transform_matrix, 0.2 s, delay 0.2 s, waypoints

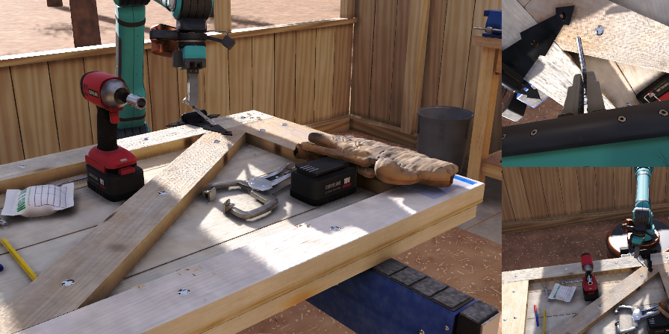R 847 -203 966, 18 -15 -97, 89 -39 23, 6. Camera 1966 -897 1292, -74 57 -35, 61 79 -2
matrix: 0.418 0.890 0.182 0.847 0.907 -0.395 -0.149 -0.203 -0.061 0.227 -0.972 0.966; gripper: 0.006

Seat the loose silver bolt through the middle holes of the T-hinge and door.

matrix: 0.298 0.948 0.115 0.815 0.878 -0.225 -0.422 -0.162 -0.374 0.226 -0.899 0.975; gripper: 0.000
